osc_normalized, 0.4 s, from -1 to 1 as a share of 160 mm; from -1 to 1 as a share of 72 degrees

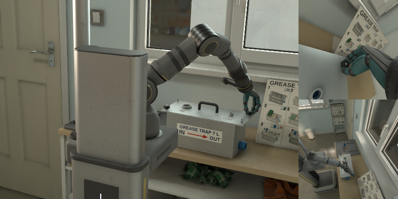R 529 -290 169, -1 1 -100, 81 -59 -2, 19, tips 11 24 104, 18 57 105, 3 56 104. Base. Camera -1175 -561 692, 88 38 -28, 40 -91 3

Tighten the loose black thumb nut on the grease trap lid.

[0.000, -0.005, 0.004, -0.011, -0.003, -0.554, 0.89, 0.000, 0.000, 0.000, 0.000, 0.000, 0.000, 0.000, 0.000, 0.000, 0.000, 0.000, 0.000]
